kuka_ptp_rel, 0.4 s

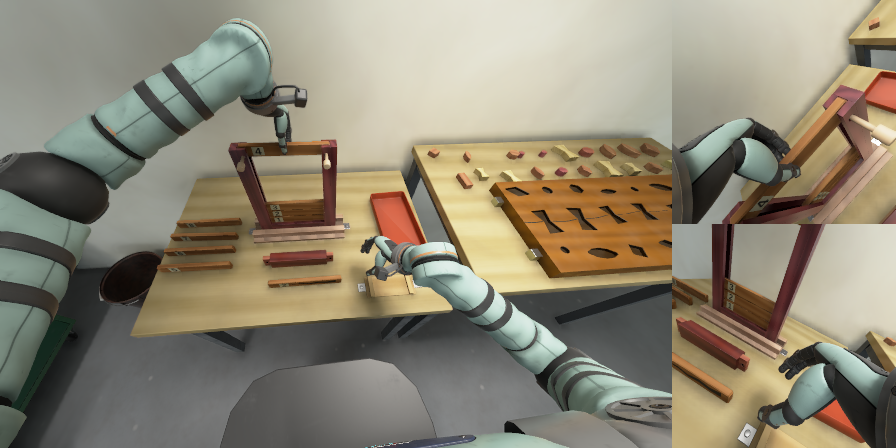R joints 15 37 -28 134 47 -91 88, 401 -125 837, 1 39 -92, 100 -3 0, 49, tips 13 8 104, 18 70 106, 3 70 106. L joints 89 36 -52 80 96 -108 86, 601 53 1040, -16 -1 -99, -98 11 16, 7, tips 13 -30 105, 18 -50 104, 4 -49 102. Torso joints 228. Base. Camera 148 -10 1343, 59 -8 -80, -11 -99 2

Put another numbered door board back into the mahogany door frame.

R: GRIP(49.2)
L: PTP_REL {A1 -8.36, A2 0.36, A3 -2.74, A4 7.40, A5 -15.17, A6 8.42, A7 3.70}
L: GRIP(0.0)
